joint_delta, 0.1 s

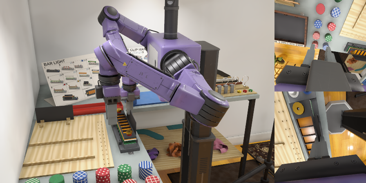R joints 125 5 55 136 -67 -56 34, 241 -31 942, 1 -5 -100, -99 -11 0, 2. L joints 145 101 59 124 -20 -152 97, 350 421 1132, 0 0 -100, 10 -99 0, 32. Torso joints 817. Base. Camera 378 1251 1540, -13 -93 -36, -99 14 -1

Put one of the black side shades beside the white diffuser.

R499501499496502499496498 B500500500
